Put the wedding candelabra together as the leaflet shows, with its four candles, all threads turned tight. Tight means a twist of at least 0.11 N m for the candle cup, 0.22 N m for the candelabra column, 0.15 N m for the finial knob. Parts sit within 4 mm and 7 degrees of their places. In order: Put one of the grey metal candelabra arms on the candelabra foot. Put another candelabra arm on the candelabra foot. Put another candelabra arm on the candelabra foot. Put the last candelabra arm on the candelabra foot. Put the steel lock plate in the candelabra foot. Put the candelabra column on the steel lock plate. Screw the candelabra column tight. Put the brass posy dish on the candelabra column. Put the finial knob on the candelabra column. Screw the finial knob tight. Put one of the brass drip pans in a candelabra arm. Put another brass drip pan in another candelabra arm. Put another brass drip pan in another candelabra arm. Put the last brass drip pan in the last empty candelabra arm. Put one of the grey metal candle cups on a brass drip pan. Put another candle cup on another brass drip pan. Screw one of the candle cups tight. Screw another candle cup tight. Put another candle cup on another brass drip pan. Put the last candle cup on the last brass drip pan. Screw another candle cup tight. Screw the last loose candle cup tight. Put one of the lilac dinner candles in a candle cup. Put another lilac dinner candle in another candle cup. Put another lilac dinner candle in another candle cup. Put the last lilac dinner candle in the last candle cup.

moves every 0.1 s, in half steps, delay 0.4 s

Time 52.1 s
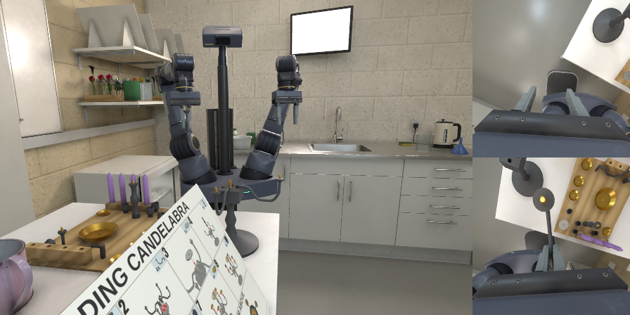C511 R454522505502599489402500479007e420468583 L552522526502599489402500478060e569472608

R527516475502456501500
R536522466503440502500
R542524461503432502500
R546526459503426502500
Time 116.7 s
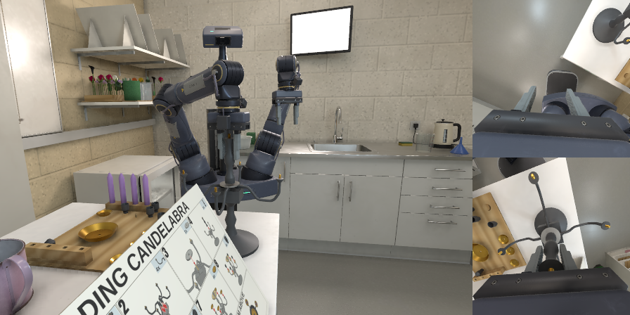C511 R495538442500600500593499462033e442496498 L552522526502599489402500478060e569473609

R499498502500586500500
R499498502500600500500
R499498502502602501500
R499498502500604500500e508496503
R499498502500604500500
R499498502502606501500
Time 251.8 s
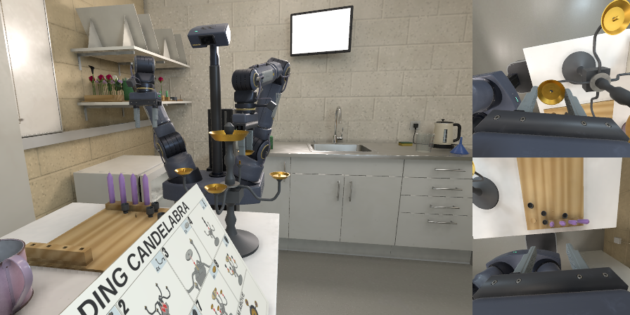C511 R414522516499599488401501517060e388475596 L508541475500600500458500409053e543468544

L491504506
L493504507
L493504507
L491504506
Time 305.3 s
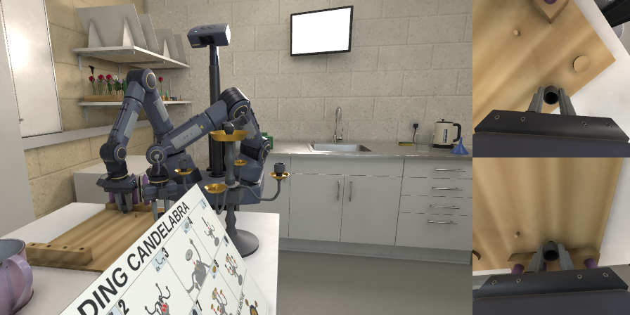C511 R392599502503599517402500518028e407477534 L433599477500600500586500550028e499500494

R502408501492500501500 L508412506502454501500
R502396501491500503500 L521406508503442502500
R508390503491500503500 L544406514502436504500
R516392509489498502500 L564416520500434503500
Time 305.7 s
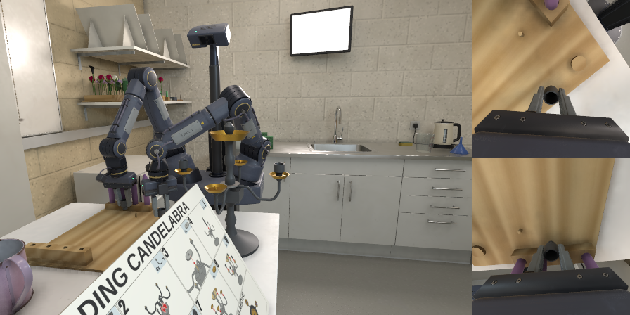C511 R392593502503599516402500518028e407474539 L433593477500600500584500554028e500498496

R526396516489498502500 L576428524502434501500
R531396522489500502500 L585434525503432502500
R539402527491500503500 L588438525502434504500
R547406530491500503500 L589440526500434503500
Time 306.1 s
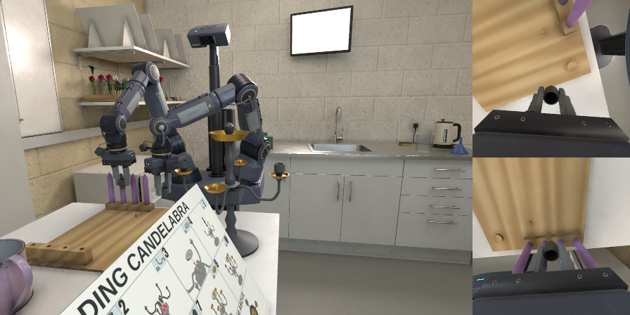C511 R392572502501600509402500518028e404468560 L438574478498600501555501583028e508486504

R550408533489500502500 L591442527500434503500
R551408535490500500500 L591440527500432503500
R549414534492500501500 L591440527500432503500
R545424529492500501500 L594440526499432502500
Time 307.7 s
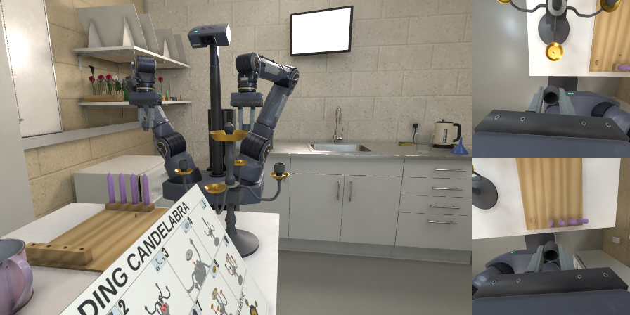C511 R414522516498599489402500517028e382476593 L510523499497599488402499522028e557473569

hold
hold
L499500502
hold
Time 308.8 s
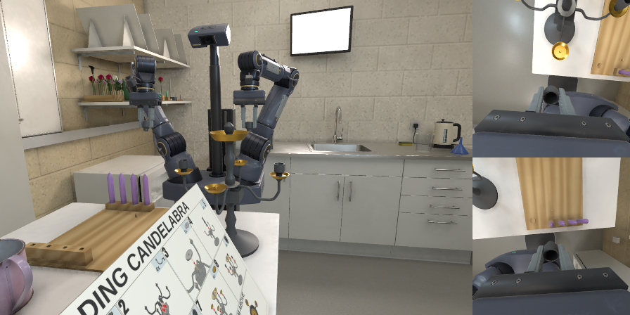C511 R414522516498599489402500517028e382476593 L512522500498599488401500517028e558473570

B492526483
R508496503499500502500 B490535478
B488543473
B486549469
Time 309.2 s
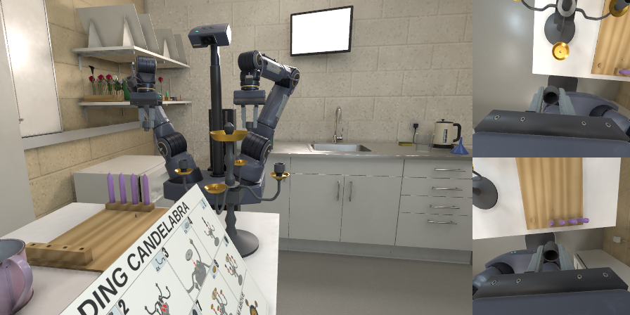C511 R415522517498599489402500518028e384476593 L513522499498599488402500518028e559473570

B485556464
B484560461
R503500500 B483563459
B482567457
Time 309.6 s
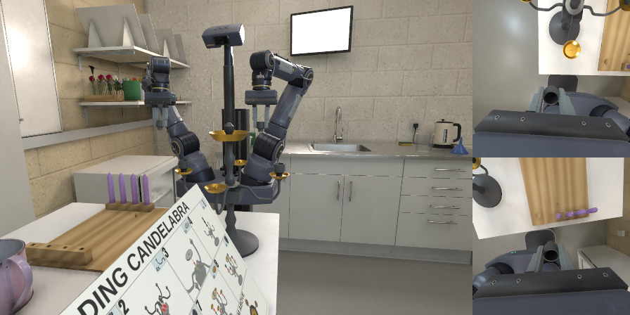C511 R427522523497599489403500525028e399476600 L524522498497599488403500525028e573473566

B482567457
B482566458
B482566458
B483563460
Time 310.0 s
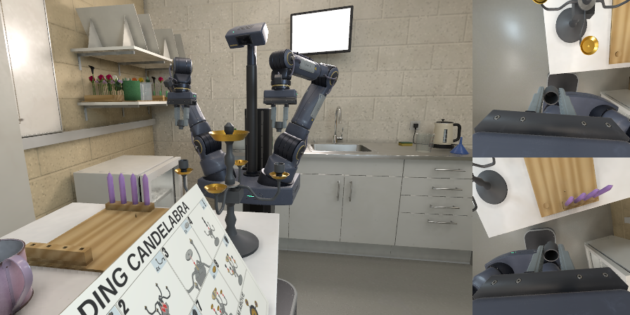C511 R448522531495599489407500537028e428477611 L541522495496599489407500536028e597473557

B484559462
B486553466
B487547470
B489538475
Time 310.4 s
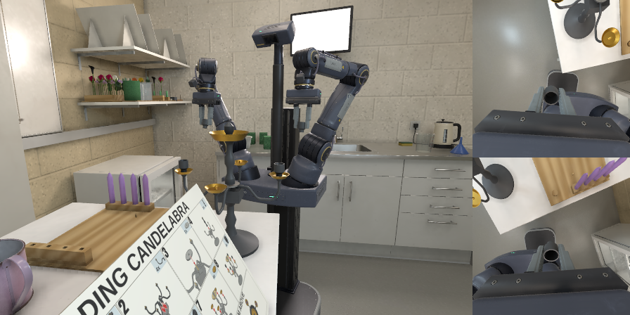C511 R471522537494599490412500548028e462477619 L559522490494599489412500548028e622473543

B491531480
B493522486
B496513491
B499506496
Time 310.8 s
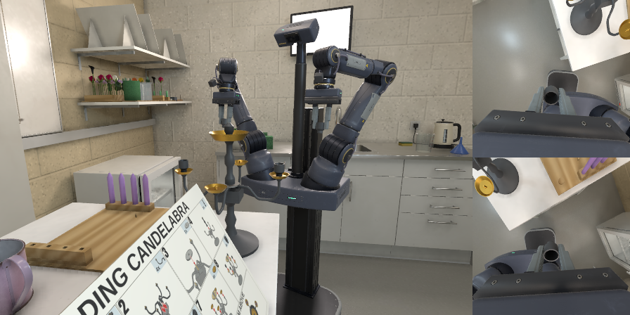C511 R490522539493599490417499557028e490477622 L573522483493599490417500556028e641473530

B501508492
B503516482
B506527470
B508538459
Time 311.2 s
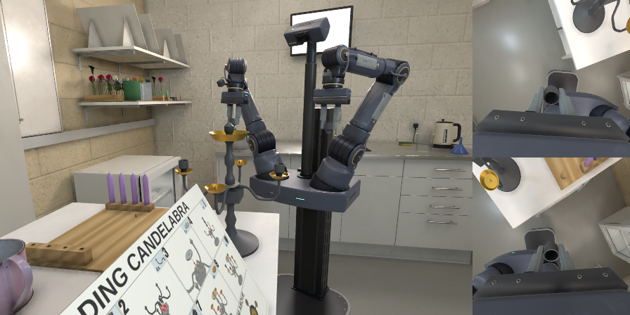C511 R497522540492599491420499560028e502477622 L578522481493599490419500559028e649473524

B510546450
B512553441
B513557435
B514561431
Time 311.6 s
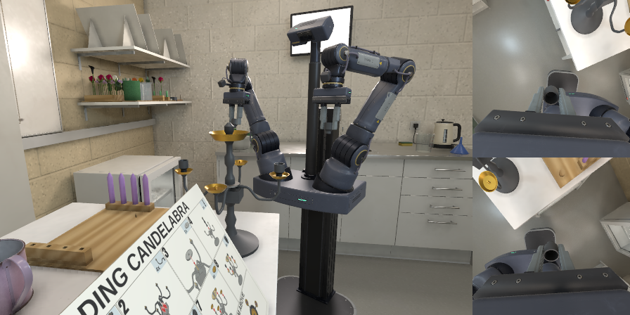C511 R500522539492599491424500565028e510477621 L577522475493599491424500565028e651473515

B515565427
B515565428
B515565427
B515561432
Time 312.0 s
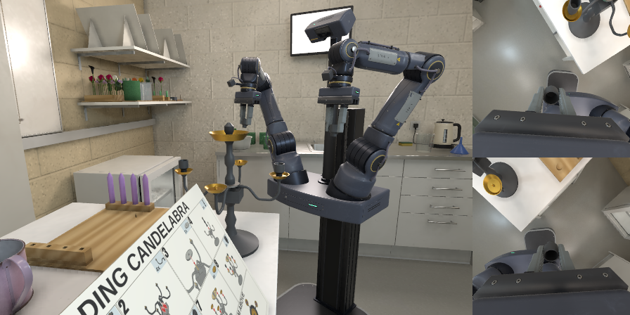C511 R511522536490599493437500578028e534477615 L574522459491599492437500577028e655473486

B513556438
B510548447
B509541454
B507533464
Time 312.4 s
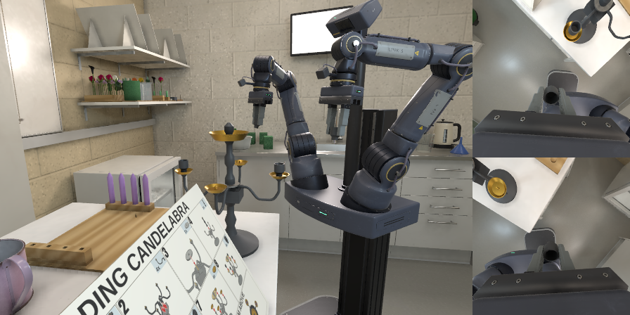C511 R523522529489599495455499589028e562477602 L568522440489599495455500589028e652473450

B504523475
B502511488
hold
hold
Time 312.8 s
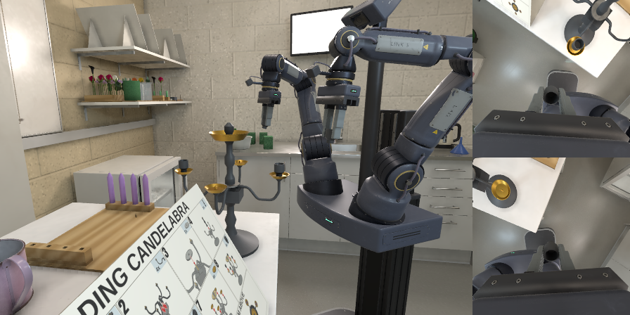C511 R530522522488599497470499595028e581477587 L561522427489599496469500595028e645473422

hold
hold
hold
hold
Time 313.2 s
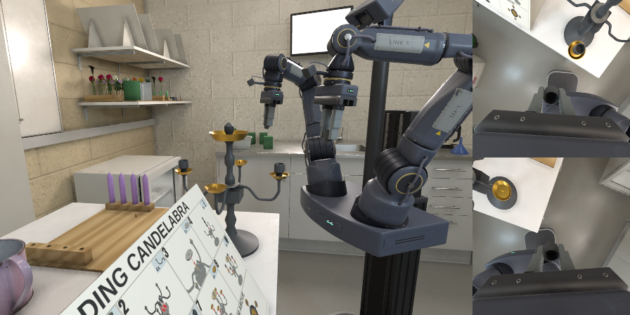C511 R531522521488599497473500596028e586477582 L559522425489599497472500596028e642473414

hold
R494502491501500498500 L490502498500490500500
R486506478501500496500 L476506493501476498500
R471514461502500494500 L456510486501456498500
R458522444502500490500 L440514480501440498500
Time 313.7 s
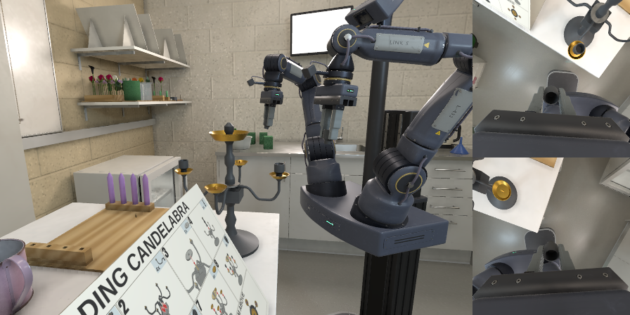C511 R531522521488599497473499596028e586477582 L559522425489599497472500596028e642473415

R449526430504500488500 L430516478501430498500
R444526422504500488500 L429516480502428497500
R444528422502500487500 L430516481503428500500
R444530422502500487500 L430516481503428500500
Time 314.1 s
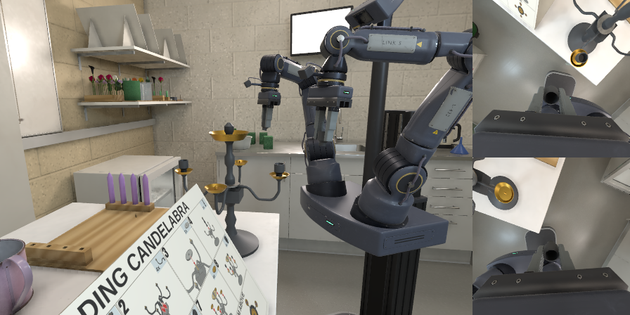C511 R528524516491600498473500596028e584473576 L554523423490599495455500590028e636471415

R446528423502500487500 L430516481503428500500
R446526423504500488500 L430516481503428500500
R448524427504500488500 L429516482503428502500
R456522437502500490500 L429516482503426502500
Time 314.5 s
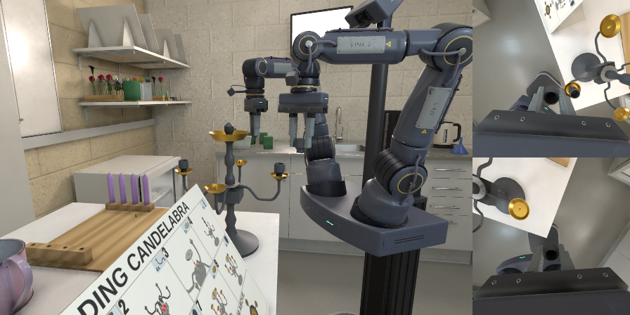C511 R516530500502600501473499596028e574466550 L538527419496600493416500554028e618469414

R471516458500500493500 L431514484503428502500
R484508474501500496500 L430514485503428502500
R494502488 L428516484502428501500
L427516483502428501500
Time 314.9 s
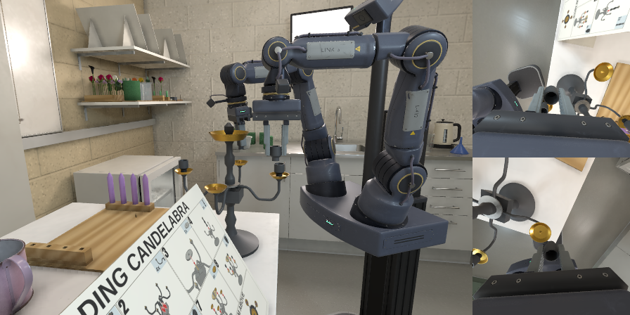C511 R503536483512599504473499596028e560471526 L522531414500600495400500502028e600471413

L429516482502430504500
L435514484501434506500
L452510488499450504500
L469506493500468503500
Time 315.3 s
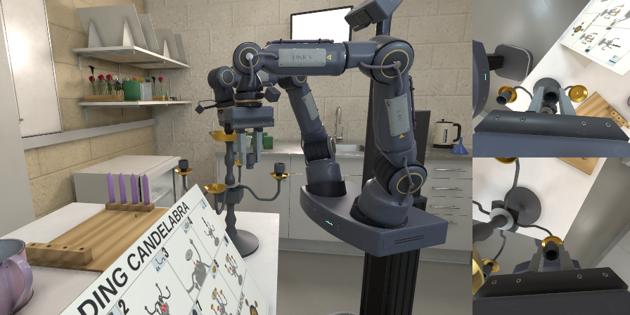C511 R499538476516599505473499596028e553475518 L506535410502600498414501449028e583476415

L487502498502484501500
hold
hold
hold
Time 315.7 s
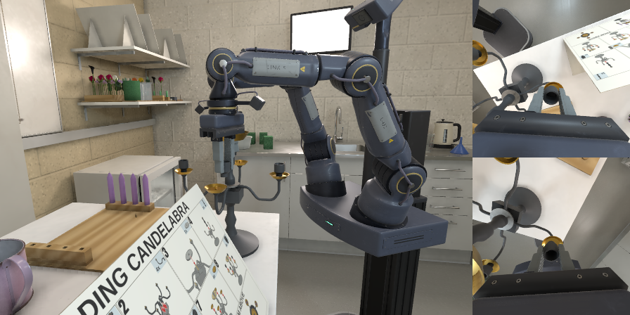C511 R498538476516599505473500596028e553475518 L492538406501600500447500415028e569483417

hold
R502500504
hold
R502498504
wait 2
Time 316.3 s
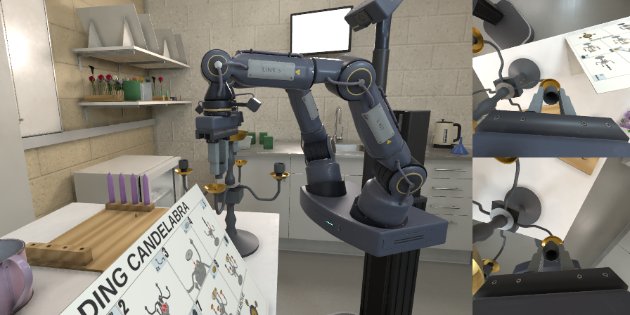C511 R499538476516599505473500596028e553475518 L490538406500600500453500412028e567485417

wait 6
L500498503
R505500503 L499498504
R508502503 L498500506
R511502505 L498502506
R511502505498500499500 L495504507499500502500
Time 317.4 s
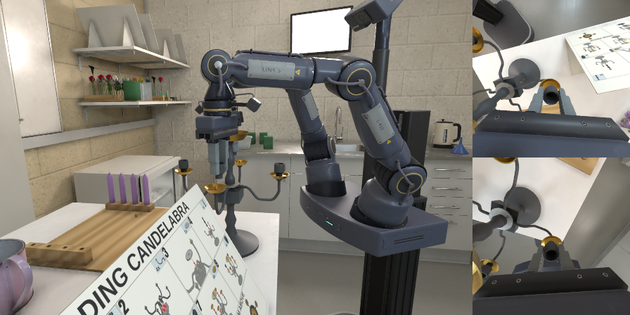C511 R499539476516599505473500596028e554475518 L490538406500600500453500412028e567485417

R511502505 L495504507
R512504504 L497506508
R512502504 L497506508
R511504505 L498506506
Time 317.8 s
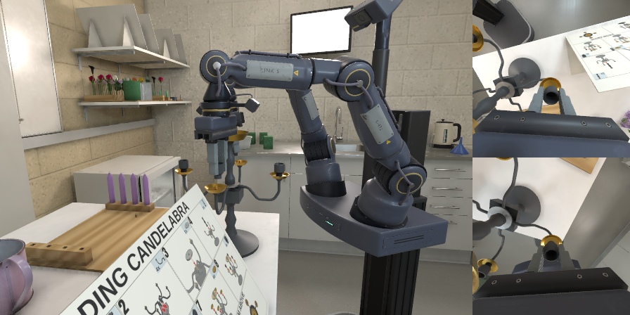C511 R500539477516599505472499596028e554474519 L489539406500600500453501412028e567485418

R511504505 L499508504
R509506504 L500508503
R506506502 L502508501
R504508501 L503508500
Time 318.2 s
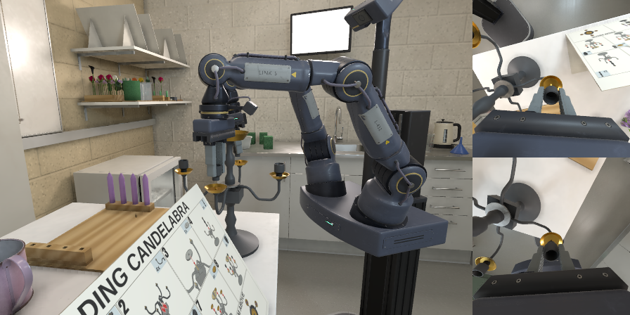C511 R502540477517598504473500596028e556473520 L488540408500600500453500412028e566486418

R503510502 L504508501
R502510501 L503508502
R502510501 L502510501
R502510501 L502508501
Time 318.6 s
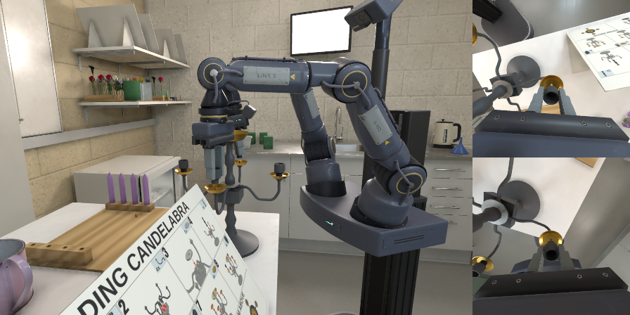C511 R503542478517598504473500596028e556473521 L487542408500600500453500412028e565486418

R502508501 L500508503
R502508501
R503506502 L503502502
R502498501 L502498501500500500500
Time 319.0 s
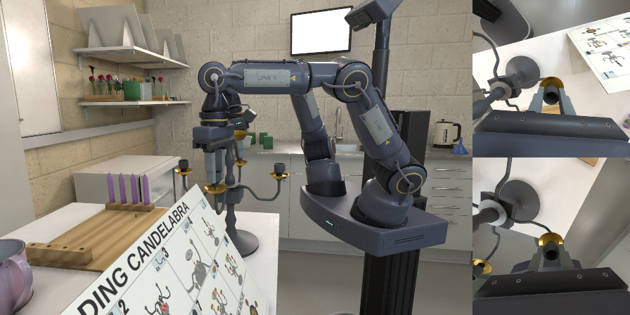C511 R503544478517598505473500596028e556473521 L487544408499600500453500412028e566486418

hold
hold
hold
hold
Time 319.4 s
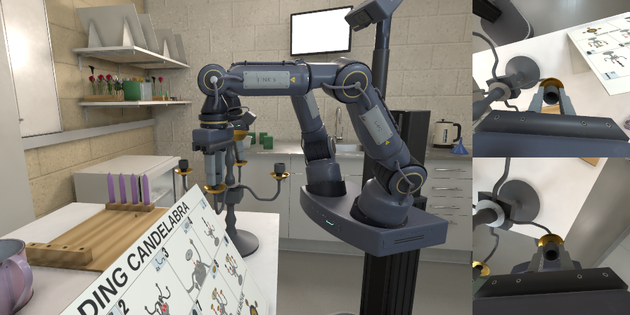C511 R503546478517599504473501596028e556473521 L487545408500600500453500412028e565486418

hold
hold
hold
hold
L503500502
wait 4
L503502502
hold
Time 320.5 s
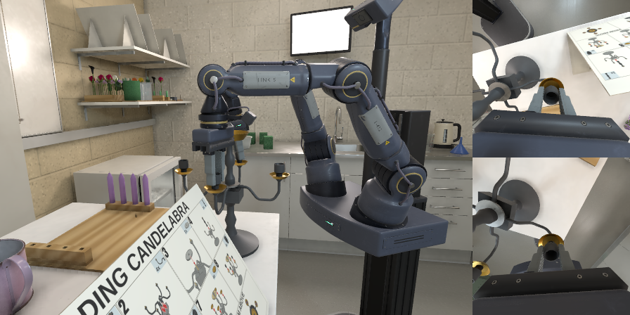C511 R503545478517598505472500596028e556473521 L487545408500600500453500412028e565486418

hold
hold
R503500502500500500513
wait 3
R502498501
hold
R502498501499500502500
R502498501498500506500
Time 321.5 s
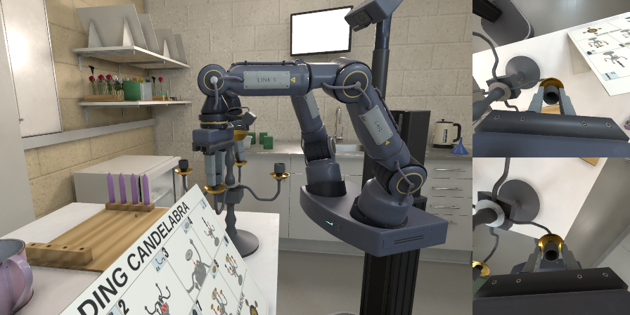C511 R503546478517598505472500596041e556473521 L487546408500600501453500412028e565486418

R502498501498500510500
R499498502495500518500
R499498502495500521500
R499498502496500517500
R499498502498500510500
